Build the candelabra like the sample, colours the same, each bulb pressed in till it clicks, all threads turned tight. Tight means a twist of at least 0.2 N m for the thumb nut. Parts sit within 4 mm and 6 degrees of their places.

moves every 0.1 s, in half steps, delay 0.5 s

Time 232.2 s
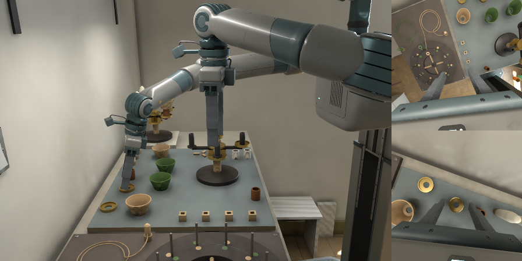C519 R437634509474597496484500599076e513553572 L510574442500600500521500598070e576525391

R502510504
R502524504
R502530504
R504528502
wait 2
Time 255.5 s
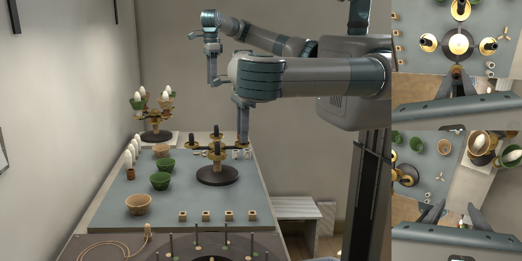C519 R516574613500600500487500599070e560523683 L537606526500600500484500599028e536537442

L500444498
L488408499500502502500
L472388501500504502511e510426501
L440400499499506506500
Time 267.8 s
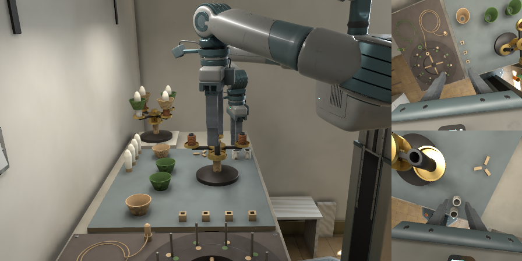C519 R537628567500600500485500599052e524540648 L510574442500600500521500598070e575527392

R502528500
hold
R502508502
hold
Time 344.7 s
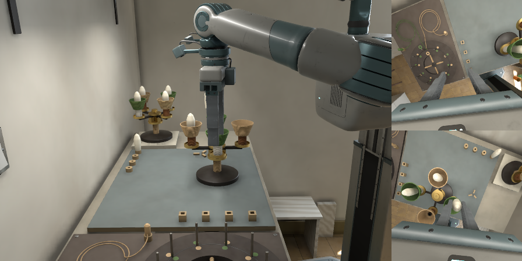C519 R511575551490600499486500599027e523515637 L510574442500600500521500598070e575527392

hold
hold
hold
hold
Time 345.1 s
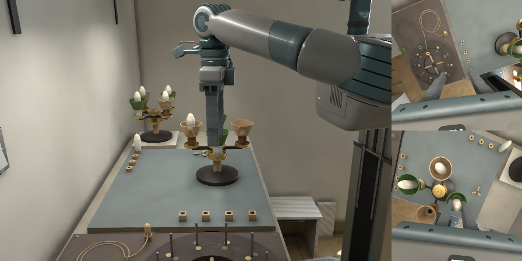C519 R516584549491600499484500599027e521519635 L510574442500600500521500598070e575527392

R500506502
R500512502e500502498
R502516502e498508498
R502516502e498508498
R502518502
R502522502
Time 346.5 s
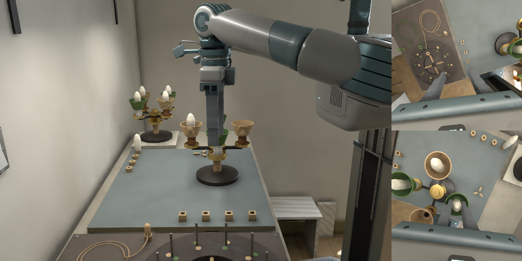C519 R516592549491600498484500599027e520523635 L510574442500600500522500598070e575527392

hold
R502522500
R502510500
R502500500
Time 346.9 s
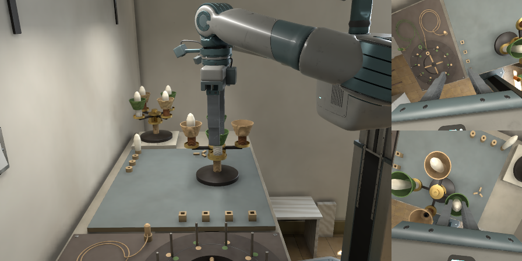C519 R516592549490600498484501599027e520524635 L510574442500600500522500598070e575528392

R502492500
R502490500
hold
hold
hold
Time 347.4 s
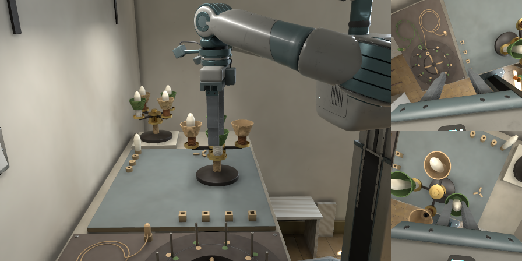C519 R516592549491600498484501599027e520524635 L510574442500600500521500598070e575528392

hold
R502494502
R502498502498500498510
R502498502498500500509
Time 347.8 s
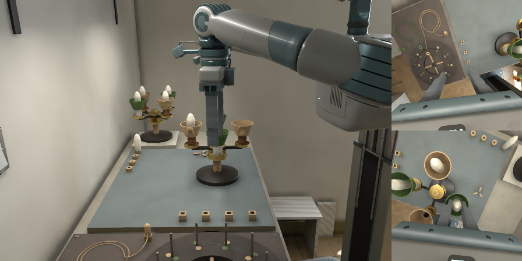C519 R516592549491600499484500599027e520524635 L510574442500600500521500598070e575528392

R504496502
R502476502
R500446502e508468499
R492414505500504500500e514450503
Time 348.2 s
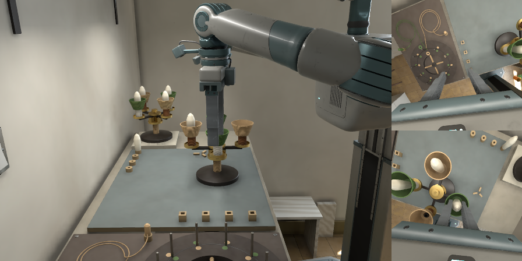C519 R516592549491600499484499599037e520523635 L510574442500600500521500598070e575527391

R481398512500508500513e519446506
R450418529500516502500e518466518
R420452545500522504500e517488529
R393498560501530506500e511512533
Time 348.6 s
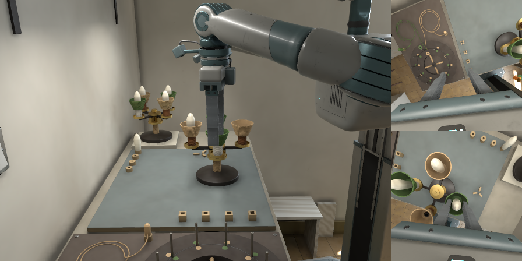C519 R516590549491600499484500599036e520523635 L510574442500600500521500598070e575527392

R379530565499534508500
R376550567501536510500
R376558567501536510500
R376564567501534510500
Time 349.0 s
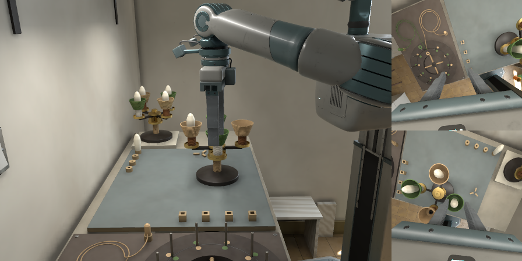C519 R512576551491600499489500599049e523515636 L510574442500600500521500598070e575528392

R376564569501534510500
R374566570503534510500
R374566570503536510500
R374566568503536510500e484538483
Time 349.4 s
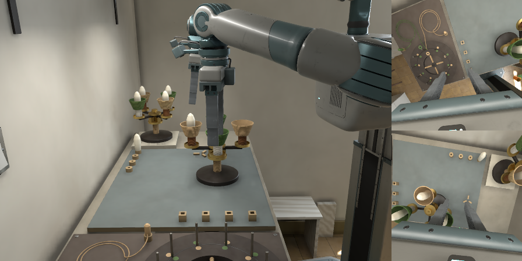C519 R493580561487599501507500600049e525518642 L510574442500600500522500598070e575528392

R376566567503536510500e482536476
R376564567505536512500
R378566567505534510500
R385568565505532510500
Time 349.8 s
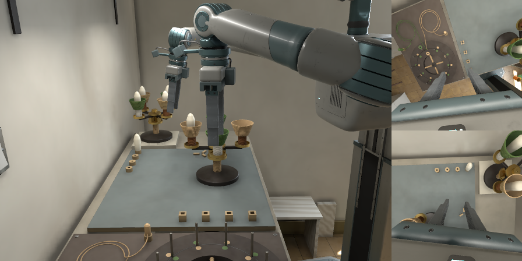C519 R470592573484599505528500596049e524527644 L510574442500600500521500598070e575528392

R397570557505530510500
R422564543503522508500
R448552527503514506500
R473532514
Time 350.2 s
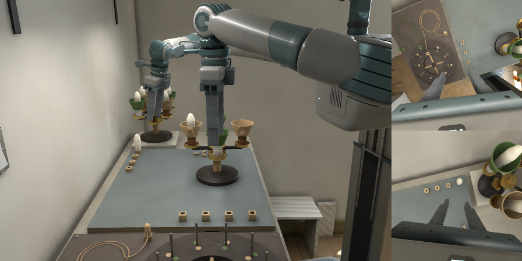C519 R453601582482598509544500590049e522531641 L510574442500600500521500598070e575528392

hold
hold
hold
hold
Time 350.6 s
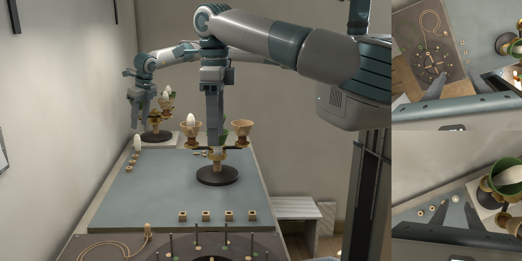C519 R436612591480597514557500582049e518539634 L510574442500600500521500598070e575528392

hold
hold
R504500500
R504500498
hold
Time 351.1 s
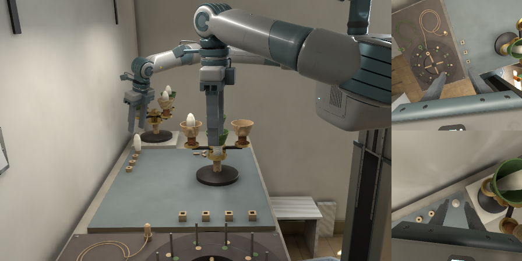C519 R435614591479597515558500581049e517540633 L510574442500600500521500598070e575528391

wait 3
R502518502
R502540502
R502562502
R502570500
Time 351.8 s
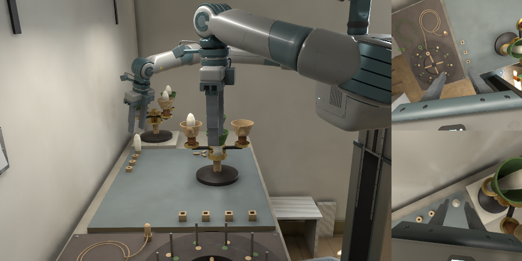C519 R435615591479597515558500581049e517540633 L510574442500600500521500598070e575528391

R502562500
R504546500
R502526500
hold
hold
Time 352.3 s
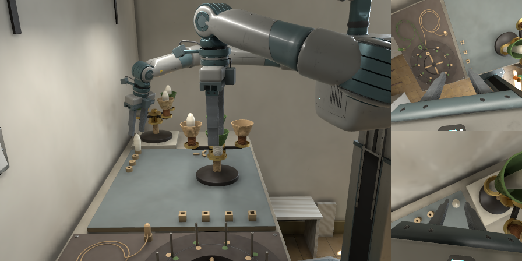C519 R435621591479597515558500581049e517544632 L510574442500600500521500598070e575528392

R502500502500500500460
R502498502500500500460
R504498502500500500466
hold
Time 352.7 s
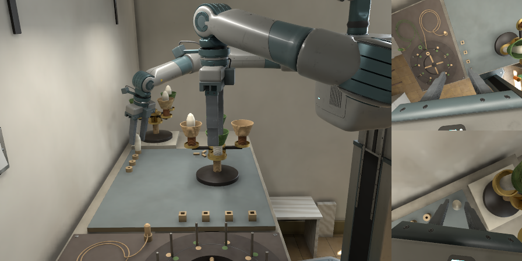C519 R435628591479597515558500581049e517547632 L510574442500600500522500598070e575528392

R502494500
R502480500
R502458500
R502424500
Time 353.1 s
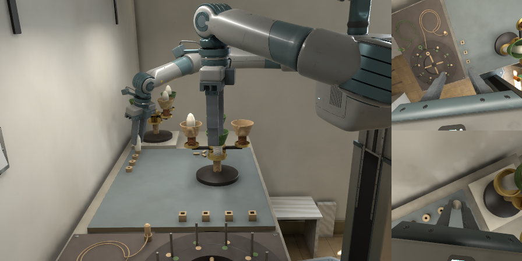C519 R435629591479597515558500581027e517548631 L510574442500600500521500598070e575528391

R504392502
R504368500
R512356497
R529358485
R550366471e510424501
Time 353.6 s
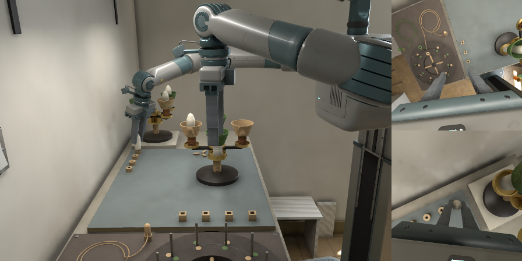C519 R435627591479597515558500581027e517546632 L510574442500600500521500598070e575528391

R576388455e513434507
R597408441
R612434432
R622450427
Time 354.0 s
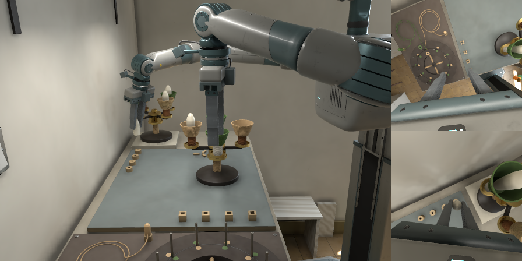C519 R435609591479597515558500581027e517537633 L510574442500600500522500598070e575528391

R626460424
R628464422
R628466422
R630466422
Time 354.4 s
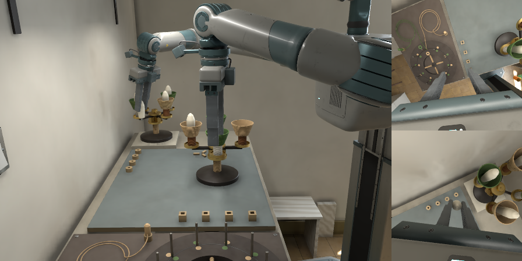C519 R445590585479597515558500581027e520526635 L510574442500600500521500598070e575528392

R630468422e497464464
R629466420
R629468420
R629466420
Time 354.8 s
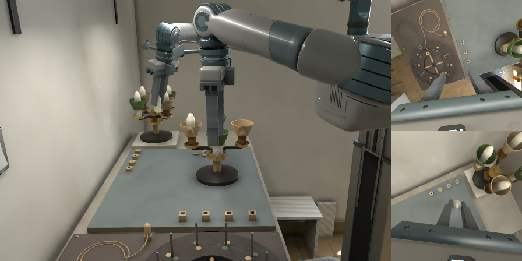C519 R466582571478596515558500581027e522520636 L510574442500600500521500598070e575528392

R629466420
R629466420
R628466422
R630468422e500450414
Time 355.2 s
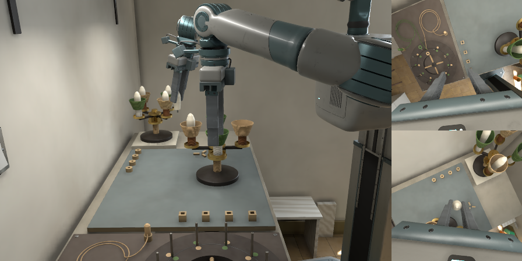C519 R483577561478596515558500581027e522515632 L510574442500600500521500598070e575528392

R630472422
R628480422
R620506427
R607536436
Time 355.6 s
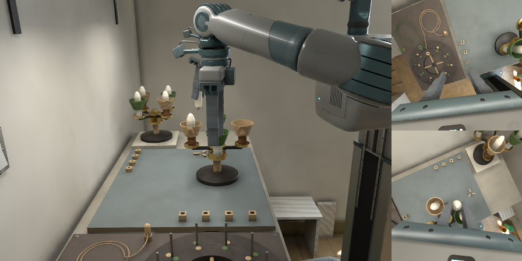C519 R505571547478596515558500581027e521507620 L510574442500600500521500598070e575528392

R576572455
R548594474
R523590490e479548468
R512572499
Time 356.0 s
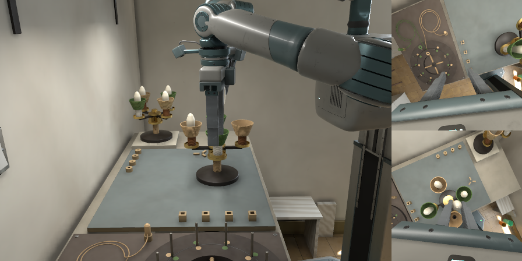C519 R522568536478596515558500581027e521500609 L510574442500600500521500598070e575527392

R506544501
hold
hold
hold
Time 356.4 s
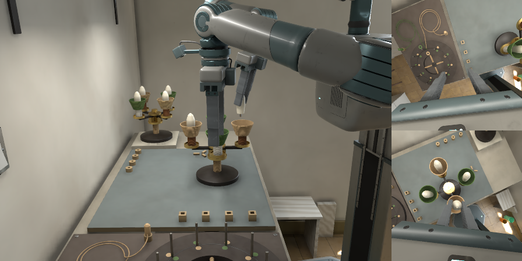C519 R536578527479597516558500581027e519504594 L510574442500600500521500598070e575528392

hold
hold
hold
hold
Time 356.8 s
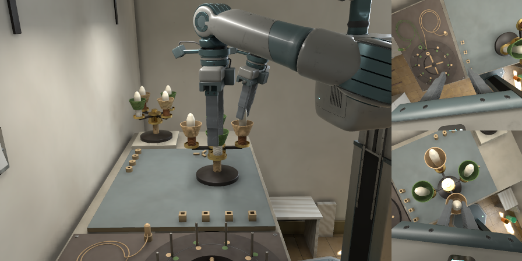C519 R537586526479597515558500581027e518506593 L510574442500600500522500598070e575527392

R502498504
R503498506
hold
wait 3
R500504502
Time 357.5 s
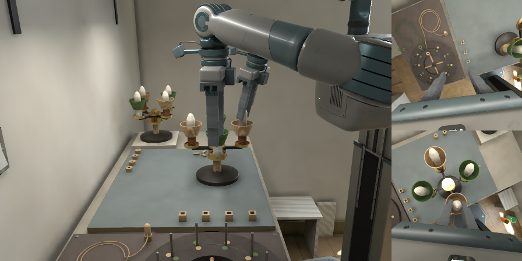C519 R537586526479597515558500581027e518506593 L510574442500600500521500598070e575527392

R500510502
R500516502
R502518502
R502520504
R502522504
R502526504
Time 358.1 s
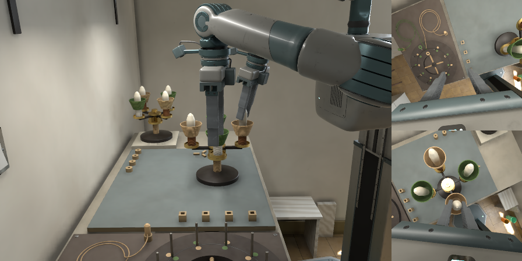C519 R537586527479597515558500581027e518506593 L510574442500600500521500598070e575527392

R502532502
R502532502
R502538502
R500538502
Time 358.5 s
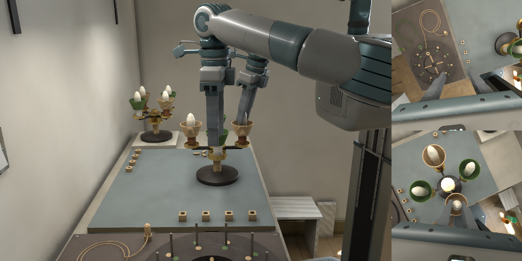C519 R537589527479597515558500581027e517508593 L510574442500600500521500598070e575527392

hold
R498536504
hold
hold
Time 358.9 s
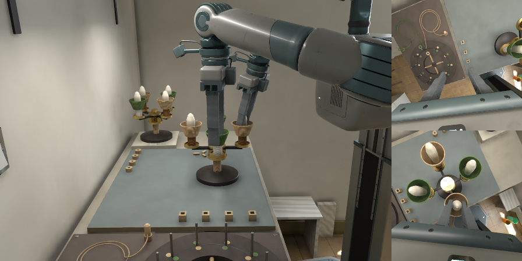C519 R537591527478596515558500581027e516510592 L510574442500600500522500598070e575527392

R496522504
R496508504
R496498504
R498490504
R498490504
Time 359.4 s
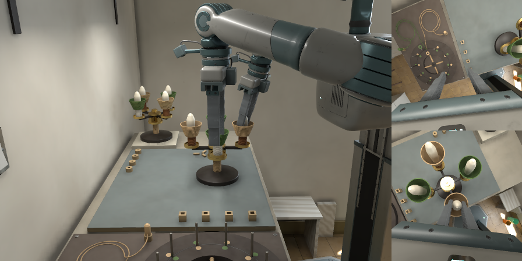C519 R537592527478596515558500581027e516511591 L510574442500600500521500598070e574528392

hold
hold
hold
hold
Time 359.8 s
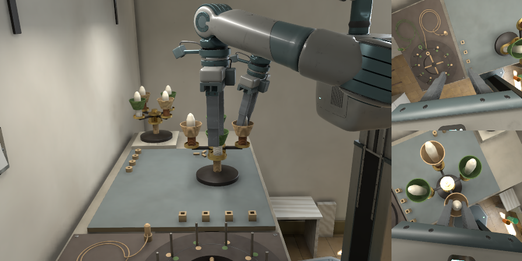C519 R537592527479597515558500581027e516511592 L510574442500600500521500598070e575528392

hold
R502496502
R502498502500502502510
R502498502500502502509
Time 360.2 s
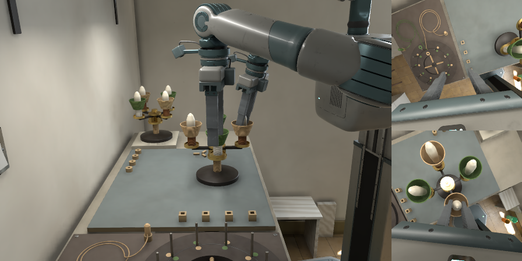C519 R537591527480597515558500581027e516511593 L510574442500600500522500598070e575527392

hold
R502500502500500502500
R502498504
R502476504
R502448504e511468513
R501414510e520446526
